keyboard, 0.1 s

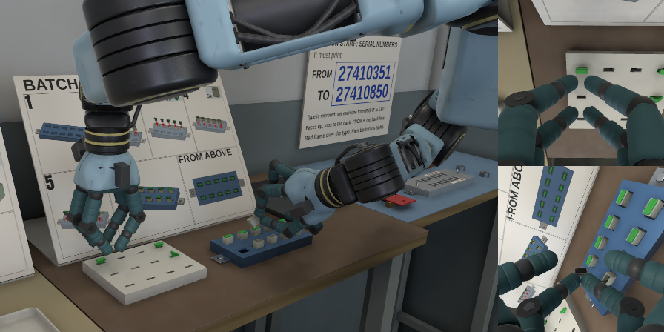R 59 316 850, -58 52 62, 61 79 -9, 37, tips 19 -26 111, 19 27 111, -19 7 129, -19 -8 129. L -178 333 725, 0 100 0, 73 0 68, 5, tips 18 11 131, 19 -11 131, -19 -10 131, -19 10 131. Base. Camera 394, 2 27 96, 100 -8 0

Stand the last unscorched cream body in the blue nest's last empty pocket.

R> a7 s7 i7 q6 l7 x1
